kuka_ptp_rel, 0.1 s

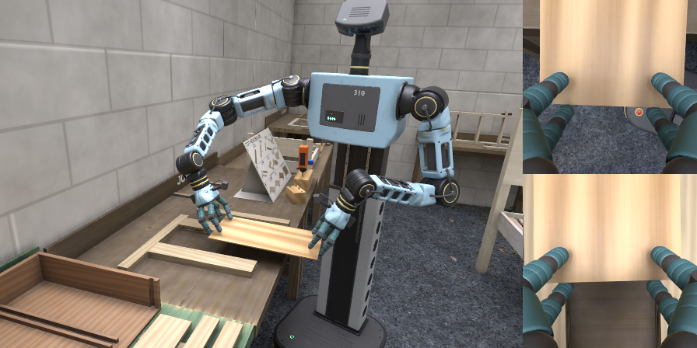R joints 62 55 -89 77 109 -66 -7, 458 -261 871, -15 44 -88, 95 32 -1, 75, tips 19 -46 131, 19 46 131, -19 46 131, -19 -46 131. L joints -6 19 -30 120 28 -82 57, 350 45 869, 16 -42 -89, -94 -35 0, 76, tips 19 46 131, 19 -46 131, -19 -46 132, -19 46 131. Torso joints 794. Base. Camera 1227 416 1376, -79 -53 -31, -57 82 4

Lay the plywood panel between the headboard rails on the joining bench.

R: PTP_REL {A1 -0.32, A2 -0.88, A3 0.37, A4 -3.45, A5 0.55, A6 -1.17, A7 -2.75}
L: PTP_REL {A1 1.13, A2 -1.70, A3 -1.26, A4 -2.35, A5 -1.19, A6 0.70, A7 0.33}
L: GRIP(75.7)
